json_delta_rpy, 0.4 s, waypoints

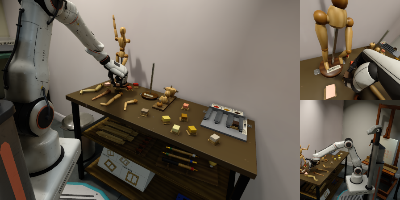R 665 -196 39, 28 5 -96, 14 -99 0, 9, tips 21 43 176, 22 86 178, 9 61 102, -14 57 91, -30 56 82. Base. Camera -404 -333 450, 90 -7 -43, -3 -99 11

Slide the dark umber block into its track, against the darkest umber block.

{"arm": {"position": {"x": -41.2, "y": -38.4, "z": 35.9}, "rotation": {"roll": -0.4, "pitch": 0.3, "yaw": 0.0}, "grip": 0.00, "thumb": {"thumb_x": 1.8, "thumb_y": 21.7, "thumb_z": -6.7}, "index": {"index_x": 2.9, "index_y": -20.1, "index_z": -7.7}, "middle": {"middle_x": 0.1, "middle_y": 0.5, "middle_z": -6.7}, "ring": {"ring_x": 0.1, "ring_y": 1.0, "ring_z": -6.3}, "little": {"little_x": 0.1, "little_y": 1.8, "little_z": -5.3}}}
